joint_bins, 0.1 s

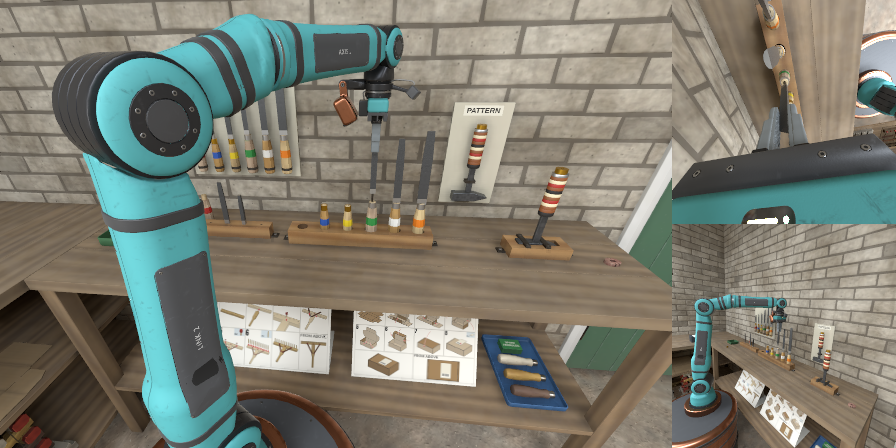R joints 53 0 87 0 92 -120, 419 -477 295, 0 1 -100, -92 40 0, 12. Camera -296 -140 507, 83 -26 -49, -31 -95 -1

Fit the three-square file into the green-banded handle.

128 128 128 128 128 128 0
